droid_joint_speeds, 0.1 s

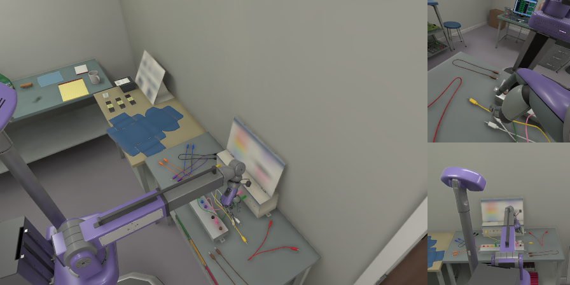R joints -13 87 257 156 115 1, 716 52 145, 25 -36 -90, -94 -30 -15, 8, tips 15 29 122, 15 67 123, 6 36 86, -8 31 78, -19 32 70. Torso joints 697. Base. Camera 400 -661 1392, 21 68 -70, 95 -32 -3

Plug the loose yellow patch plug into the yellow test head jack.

[0.15, -0.31, 0.115, 0.09, 0.03, 0.19, 0.91, 0.000, 0.000, 0.000, 0.000, 0.000, 0.000, 0.000, 0.000, 0.000, 0.000, 0.000, 0.000, 0.000, 0.000, 0.000, 0.000, 0.000, 0.000, 0.00]
